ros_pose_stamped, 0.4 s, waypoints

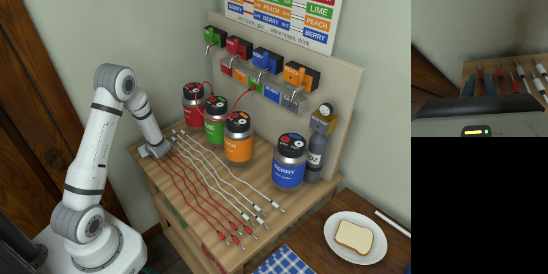R 513 232 47, 26 77 -58, 95 -33 -1, 22. Base. Camera -83 -614 966, 57 47 -67, 56 -82 -9
pose: {position: {x: 0.5130, y: 0.2323, z: 0.0471}, orientation: {x: -0.725, y: -0.514, z: -0.370, w: 0.270}}
gripper: {position: 0.0215}
base: {forward: 0.0000, left: 0.0000, turn_left: 0.000}

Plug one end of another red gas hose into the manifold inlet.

pose: {position: {x: 0.5234, y: 0.2588, z: 0.0215}, orientation: {x: -0.727, y: -0.516, z: -0.368, w: 0.266}}
base: {forward: 0.0000, left: 0.0000, turn_left: 0.001}
